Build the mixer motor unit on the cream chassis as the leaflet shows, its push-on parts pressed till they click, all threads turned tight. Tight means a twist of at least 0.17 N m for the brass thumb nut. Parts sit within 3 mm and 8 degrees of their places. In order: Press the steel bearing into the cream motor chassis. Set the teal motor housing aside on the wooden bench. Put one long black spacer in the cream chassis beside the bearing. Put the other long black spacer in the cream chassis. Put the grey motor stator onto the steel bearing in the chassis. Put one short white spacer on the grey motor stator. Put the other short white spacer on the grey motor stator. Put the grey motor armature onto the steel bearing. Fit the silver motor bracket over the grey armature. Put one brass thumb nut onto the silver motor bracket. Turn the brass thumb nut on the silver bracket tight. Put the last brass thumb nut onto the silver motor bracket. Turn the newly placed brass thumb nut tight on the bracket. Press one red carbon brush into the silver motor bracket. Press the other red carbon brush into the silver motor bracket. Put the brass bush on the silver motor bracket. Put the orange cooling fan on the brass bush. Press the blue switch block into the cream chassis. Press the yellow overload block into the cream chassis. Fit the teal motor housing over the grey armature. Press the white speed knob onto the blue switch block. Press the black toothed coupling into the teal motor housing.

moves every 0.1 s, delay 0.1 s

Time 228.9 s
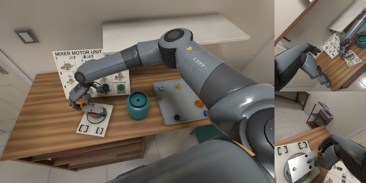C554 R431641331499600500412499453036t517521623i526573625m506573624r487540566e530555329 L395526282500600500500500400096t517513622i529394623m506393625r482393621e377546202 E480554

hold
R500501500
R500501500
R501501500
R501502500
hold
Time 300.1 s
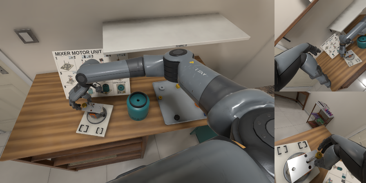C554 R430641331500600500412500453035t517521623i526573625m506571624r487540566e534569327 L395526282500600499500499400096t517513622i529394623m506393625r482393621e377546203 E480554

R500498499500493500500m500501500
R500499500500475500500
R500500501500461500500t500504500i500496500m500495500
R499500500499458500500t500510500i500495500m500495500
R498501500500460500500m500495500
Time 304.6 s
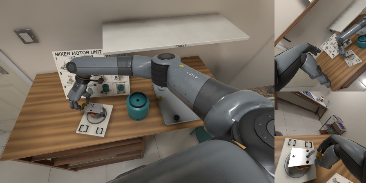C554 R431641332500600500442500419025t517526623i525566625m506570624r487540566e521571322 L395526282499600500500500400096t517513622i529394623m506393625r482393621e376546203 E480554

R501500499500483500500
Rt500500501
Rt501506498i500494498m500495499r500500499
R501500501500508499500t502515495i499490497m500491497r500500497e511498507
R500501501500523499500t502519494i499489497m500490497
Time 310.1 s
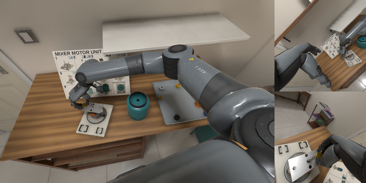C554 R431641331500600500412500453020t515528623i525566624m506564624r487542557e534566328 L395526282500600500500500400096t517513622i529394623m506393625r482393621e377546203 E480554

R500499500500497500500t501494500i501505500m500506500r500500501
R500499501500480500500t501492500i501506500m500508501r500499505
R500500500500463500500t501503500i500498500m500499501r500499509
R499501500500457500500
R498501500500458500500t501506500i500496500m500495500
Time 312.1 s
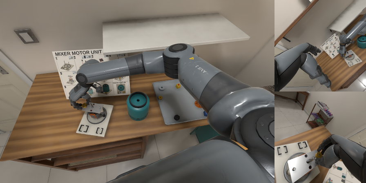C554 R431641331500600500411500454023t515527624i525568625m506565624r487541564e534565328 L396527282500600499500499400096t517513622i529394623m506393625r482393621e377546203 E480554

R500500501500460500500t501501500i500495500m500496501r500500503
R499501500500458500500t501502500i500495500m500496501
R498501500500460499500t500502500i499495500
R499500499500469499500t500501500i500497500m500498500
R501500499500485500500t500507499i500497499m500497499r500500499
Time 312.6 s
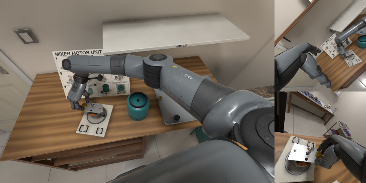C554 R431641332499600500456500410025t517524624i525567625m506566625r487541567e514569319 L396527282500600499500499400096t517513622i529394623m506393625r482393621e377546203 E480554

Rt501515497i499494498m500493497r500500497
Rt502523494i499490497m500490496
R501499501500509499500t503521493i499489497m500491496r500500497e512495509
R500500500500525499500t503520493i499487496m500492497r500500497
R501500499501537500500i499486496m500492497r500500497e550496530
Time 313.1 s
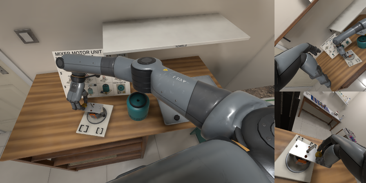C554 R430641331500600500464500407015t516531623i525565624m506560623r487541564e510568316 L395527282500600499500499400096t517513622i529394623m506393625r482393621e377546203 E480554

R502500498500542501500r500500497
R502500499500544501500r500500497
R501500499499533500500e526484512
Rt505520494r500501497
R500500498500503500500
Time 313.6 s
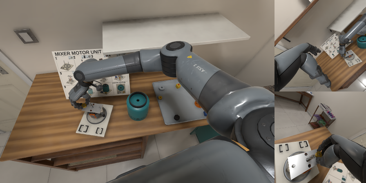C554 R430641331500600500413500451014t515531623i525564624m506560623r487541559e532562328 L395526282500600499500499400096t517513622i529394623m506393625r482393621e376546203 E480554

hold
Rr500501499
Rt505518494i499489497m500495498
R500500498500499500500t502508498i500495499m500497499
R500499498t500499500i500500499m500500499r500499500
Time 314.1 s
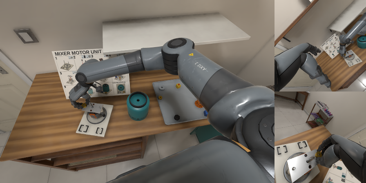C554 R431641331500600500411500454014t515530623i525564625m506559623r487542557e533561328 L396526282500600499500499400096t517513622i529394623m506393625r482393621e377546203 E480554

R500499498500498500500i500501500m500501500
R501499499500497500500t500499500i500502500m500502500
R501499499500490500500t500498500i500502500m500502500
R500499499501481499500t502501500i500499500m500502501r500499505
R500499500501473499500i500495500m500502501r500499510
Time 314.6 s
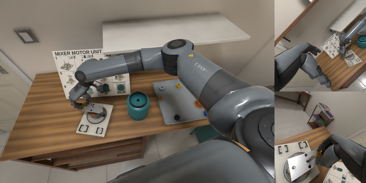C554 R431641331499600499415499448020t515528623i525566625m506562623r487541557e532563328 L396526282500600499500499400096t517513622i529394623m506393625r482393621e377546203 E480554

R500500500500467500500t502501500m500502501
R499501500500464500500t501502500i500499500m500500501
R499501501500463500500t501511497i500496498m500495498r500501500
R500500501500473500500t501520494i499492497m500491496r500500497
R501500500500488500500t502523492i499488496m500490495
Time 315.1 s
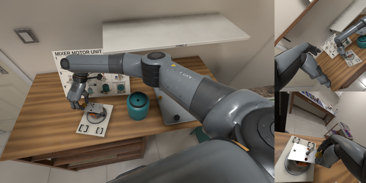C554 R430641331499600500459500409019t517529623i525565625m506563625r487540566e513567319 L396526282500600499500499400096t517513622i529394623m506393625r482393621e377546203 E480554

Rm500492497r500500497
Rt502521493r500500497
Rt502516495i499490497m500495498
R500500500501511499500t502518494i499489496m500493497r500500497e515497511
R501500500501526499500t503521493i499488496m500492497
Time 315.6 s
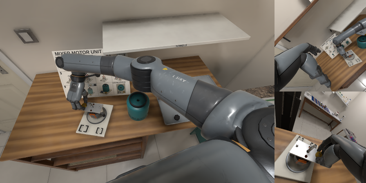C554 R431641331499600499469499405016t516531623i525565625m506561624r487541561e508567315 L395526282500600499500499400096t517513622i529394623m506393625r482393621e377546203 E480554

R502500499500535500500t502517495i499490497m500495498r500501497
R502500499499536501500t502513496i499492498m500497499e542493521
R501500499499534501500t502506498i500497499m500498499r500500499
R501500499500532500500t501500500i500501500m500499500r500499502
R500499498500522500500t501499500m500500499
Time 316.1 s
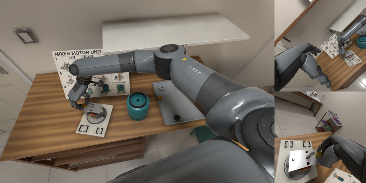C554 R431641331500600500422500437016t515531623i525565624m506561624r487541558e528564326 L395526282500600499500499400096t517513622i529394623m506393625r482393621e376546202 E480554

R500499499t501498500i500502500m500501500
R500499500500502500500t501499500i500502500m500502500
R501499500500500500500t501497500i500504500m500503500
R500499500501486500500t501493500i501506500m500510500r500500503
R500500500501467500500t502499501i500500501m500505501r500500507
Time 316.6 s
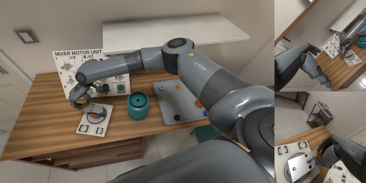C554 R431641331500600499412500453022t515527623i525568624m506564624r487540560e533561328 L395526282500600499500499400096t517513622i529394623m506393625r482393621e377546203 E480554

R499500500500457500500t501505501i500496501m500502501r500500506
R499501501499456500500t501506500i500495500m500501500
R499501501500461500500t500506500i499493499m500501500
R500500499500476500500t500506499m500497500
R501500499500491499500t501513496i499492498m500492498r500500497
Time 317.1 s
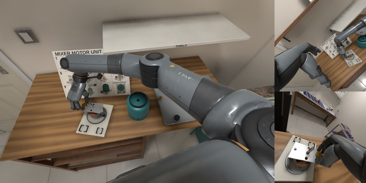C554 R431641331499600500461499408023t517529624i525567625m506570624r487540567e513568318 L396526282500600499500499400096t517513622i529394623m506393625r482393621e377546203 E480554

Rt502522492i499489496m500488496
R501500500500502500500t503523491i499488496m500490496r500500497
R500500500501516500500t503522492i499487496r500500497
R500500499501531499500t504521493m500493498r500500497
R501499499500540500500t503514496i499491498m500497499r500500499
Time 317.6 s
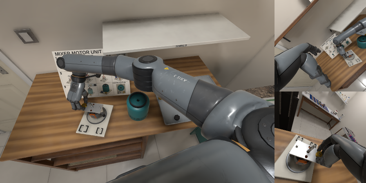C554 R431641331500600500460500408015t516532623i525566625m506562622r487540563e513568318 L396526282500600499500499400096t517513622i529394623m506393625r482393621e377546203 E480554

R501500499500544501500t501503499i500498499m500501500r500500501
R501500499500541501500t501499500i500501500m500502500r500500502
R500499498499524501500t500498500i500501500m500502500
R499498499t501498500i500502500m500502500
R499499499500501500500t501498500i500502500m500502500
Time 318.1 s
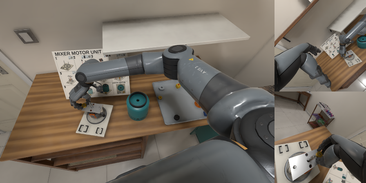C554 R431641331500600500412500453020t515529623i525567625m506564623r487540563e534566327 L395526282500600500500500400096t517513622i529394623m506393625r482393621e376546203 E480554

R499499500500495500500t501494500i501506500m500507501r500500501
R500500501501477500500t501492500m500506501r500500502
R501500501501461500500t501499501i500495500m500498502r500500503
R500500500500456500500t501500500i499495500m500497501
R498501500499458499500t501501501i499494500m500496501
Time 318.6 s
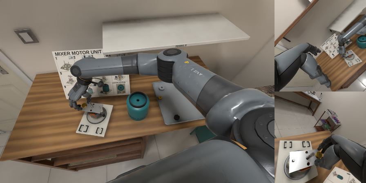C554 R431641332500600501430500429032t516522623i526571625m506570624r487540565e526569325 L395526282499600500500500400096t517513622i529394623m506393625r482393621e376546203 E480554

R499501499499467499500i500497500m500495500
R501500499500483500500t500507499i500497499m500497499
R502499500t501516496i499493498m500494497r500500498
Rt502522494i499490497m500493496r500500497
R502500501500508499500m500493497
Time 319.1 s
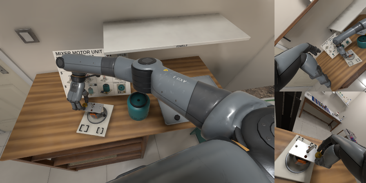C554 R431641331499600500469499405019t517528623i525564624m506563624r487540566e510569316 L396527283500600500500500400096t517513622i529394623m506393625r482393621e377546203 E480554

R500500501500523499500t503517495i499489497r500500497e533501519
R500500500501535500500t503517495i499488497m500492498r500500497
R501500499500542500500t503519494i499487496e553496524
R502500500500546500500i499486496m500494498r500500497
R501500499500535501500t504520493
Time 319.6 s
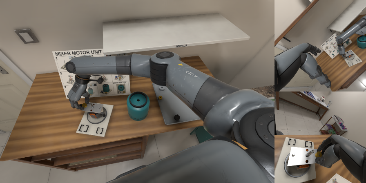C554 R431641332500600500431501428015t516530623i525564625m506560623r487540561e526569324 L395526282500600500500500400096t517513622i529394623m506393625r482393621e377546203 E480554

R501500499499517501500
Rm500493497r500501498
hold
Rt504516495i499488496m500495498r500501498
Rt502508498i500495498m500498499r500499500
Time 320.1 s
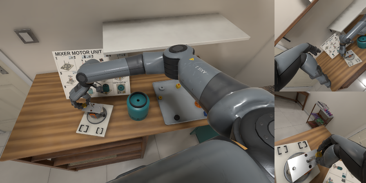C554 R431641331500600499411500454015t516530623i525564625m506560623r487541558e534566327 L396526282500600499500499400096t517513622i529394623m506393625r482393621e377546203 E480554

R500499499500499500500t500501500i500501500m500501500r500499501
R500499499500498500500t500499500
R500499499501497500500t500499500i500501500m500501500
R500499499501491500500t500498500i500502500m500502500
R501499500500483500500t501499500i500500499m500502501r500500503
R501499500500474500500t502505499i500496499m500499500r500500508
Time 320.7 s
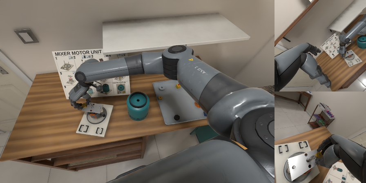C554 R431641331500600500415500447020t516528623i525566625m506563624r487540559e533567327 L395526282500600499500499400096t517513622i529394623m506393625r482393621e377546203 E480554

R500499500500468500500t502510498i499494499m500497499r500500505
R499500500500464500500t502514497i499492499m500494498r500501500
R499501501500463500500t501516496i499491498m500493498r500500497
R500501500500472500500t501517495i499490497m500492497r500500497
Rt501519494i499489497m500491497r500500497
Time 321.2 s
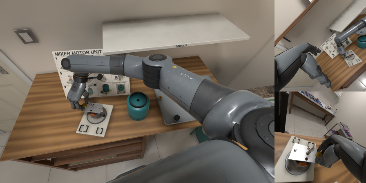C554 R431641331499600499458499409016t517531623i525565625m506563624r487541562e514569318 L396526282500600499500499400096t517513622i529394623m506393625r482393621e376546203 E480554

R500501500501497499500t502521492i499489496m500491496
Rr500501497
hold
Rt502521493r500501498
R499501500501509500500e515499510
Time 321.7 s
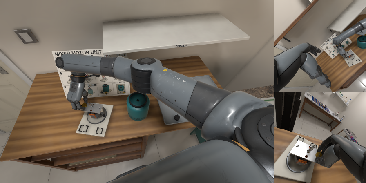C554 R431641331500600499469499405015t517531623i525564624m506562624r487541558e508568315 L395526282500600499500499400096t517513622i529394623m506393625r482393621e376546203 E480554

R499501501501524500500
R500501501500534500500r500501499
R500501501500537501500t502520493i499490497m500492497e543498522
R499501501500536501500t501510498i500495499m500496499
R499501500499533501500t501500500i500500501m500499500r500499501
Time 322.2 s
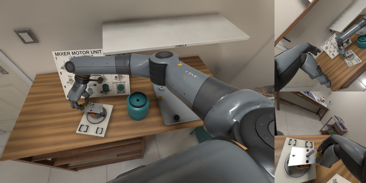C554 R430641332500600500432501427015t516531623i525564624m506562624r486543557e524568324 L395526282500600500500500400096t517513622i529394623m506393625r482393621e376546203 E480554

R499501500499523501500t500499500i500501500m500501500
R499500501500511500500t501499500i500502500m500502500
Rt501499499i500503499m500502499
Rt501497500i500504500m500503500
R500499500500488500500t500492500i501508500m500508500r500499503
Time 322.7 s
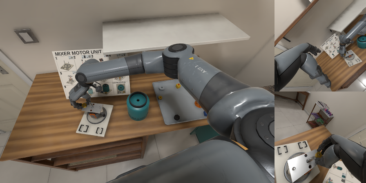C554 R431641332500600500411500454021t517528623i525566624m506564624r487542558e533565328 L395526282500600499500500400096t517513622i529394623m506393625r482393621e377546203 E480554

R500499500500468500500t500495501i500503501m500505501r500499508
R500500500500458500500t500504501i500496501m500497501r500499509
R499501500500457500500t500506500i499492500m500496501e450501478
R498500501500460500500t500507500m500495500
R499499499500473500500t500502499i500497499m500499499
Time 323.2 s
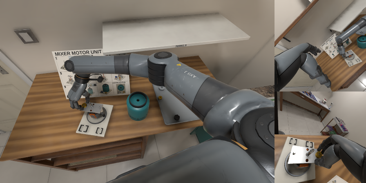C554 R431641332500600500447500415024t517526624i525568625m506566625r487540566e518568321 L395526282500600499500499400096t517513622i529394623m506393625r482393621e376546203 E480554

R501500499500489500500t501507498i500494498m500497498r500500499
Rt501515495i499491497m500494497r500500497
R502499501500501500500t502516495m500494498
R501499501500513499500t502515496r500500497
R501500500500528499500t503516496i499490498m500496499r500500497
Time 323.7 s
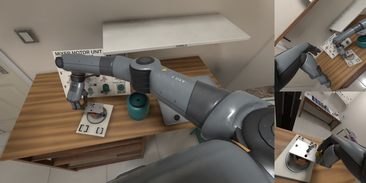C554 R430641332499600500468499405016t516531622i525565624m506561622r487541565e508568315 L395526282500600499500499400096t517513622i529394623m506393625r482393621e377546203 E480554

R502500499500537500500t503513497i499491498r500500498e554510525
R502500499500542501500t501505499i500496499m500499500r500500501
R501500499500544500500t500499500i500500499m500501500
R501499498500530501500t500498500i500501500m500502500
R500499498499512501500t500498500i500502500m500502500
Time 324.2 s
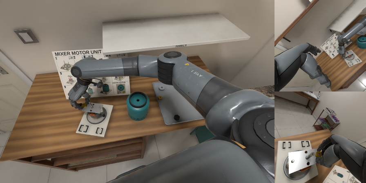C554 R430641332501600500417501444016t516531623i525567625m506561623r487540564e531570326 L395526282500600500500500400096t517513622i529394623m506393625r482393621e376546203 E480554

R499499498t501498500i500502500m500502500
R499499499500498500500t501495500i500505500m500507500
R500500500501482500500t502493500m500508501r500500502
R501500501500464500500t502499500i500497500m500500501r500500503
R500500500500458500500t501500500m500498501
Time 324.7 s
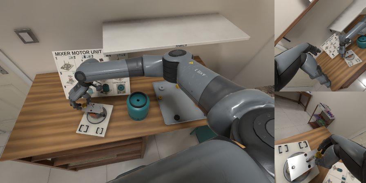C554 R430641332500600500421500439030t516523623i526572625m506569624r487540565e528571324 L395526282500600500500500400096t517513622i529394623m506393625r482393621e376546203 E480554

R498500500500460500500t500500501
R498501500500464500500i500495500m500496501
R500500499500477500500t500502500i500499500m500499500
R502500499500491499500t501510498i500496499m500497499r500500498
R502499501t501518496i499493498m500495497r500500497
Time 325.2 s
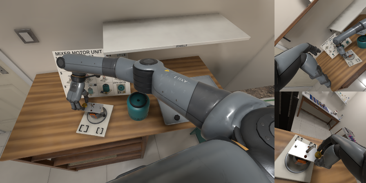C554 R431641331499600499467499406025t517523624i525566625m506564625r487541567e510569315 L396527282500600499500499400096t517513622i529394623m506393625r482393621e377546203 E480554

R501499502501502500500t502524493i499488497m500490496
R500500501501514500500i499488496r500500497e524501516
R500500500500529500500i499485495m500492497r500500497
R501500499500537500500t502516495i499486496m500494499
R501500500500543500500t502515495i499487497m500496499r500500497
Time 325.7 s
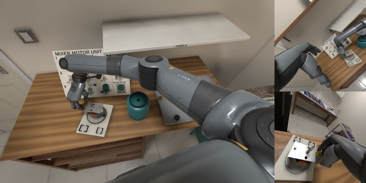C554 R431641332500600500450500413015t517531623i525565624m506560622r487541563e517570320 L396526282500600500500500400096t517513622i529394623m506393625r482393621e377546203 E480554

R501501500500543501500t503517494i499487496m500495498e545494516
R500500499499528501500t504520493i499486495m500493497r500500497
R500500499499511501500r500501497
R499501499500502500500
Ri499487496m500494498
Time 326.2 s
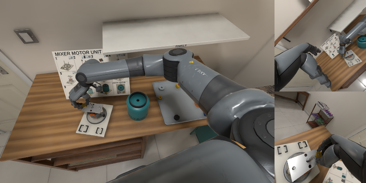C554 R430641332500600499411499454015t516531623i525564624m506559623r487541559e534569327 L395526282500600500500500400096t517513622i529394623m506393625r482393621e376546203 E480554

R500500499t503513496i499491498m500497499
R500500499500499500500t501505499i500497500m500499500
R500499499t500499500i500501500m500501500r500500501
R500499499500498500500t500499500m500501500
R500499500500496500500t500499500i500502500m500502500
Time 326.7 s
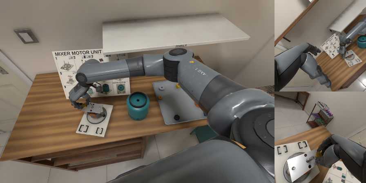C554 R430641331500600500412500453017t516529623i525565625m506560623r487542557e534569327 L395526282500600499500499400096t517513622i529394623m506393625r482393621e377546203 E480554

R500499500500488500500t500499500i500502500m500503500
R500499500500479500500t501501500i500497500m500502501r500499509
R500500500500471500500t501504499i500497499m500500501r500499508
R500500501500466500500t502513497i499493498m500495499r500499505
R500500501500463500500t502520494i499490497m500491497r500500498
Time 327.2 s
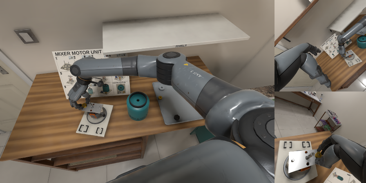C554 R430641332500600500429500430020t516528623i525565625m506563624r487540565e527571324 L395526282500600500500500400096t517513622i529394623m506393625r482393621e376546203 E480554

R499501500500465500500t502522493i499488496m500490496
R500501500500478500500i499487496r500500497
R501500499501492499500i499486496r500500497
Rt502521493
Rr500500497
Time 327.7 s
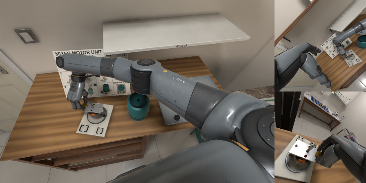C554 R431641332500600499468499405014t516531623i525565624m506559623r487540562e509569315 L396527282500600500500500400096t517513622i529394623m506393625r482393621e377546203 E480554

R501500501500502500500
R501500501501515500500t504522493i499488496r500501497e524501517
R501501501501529500500
R502501500500536500500t504519494m500495498
R502501500499537501500t503515495i499491497m500496498
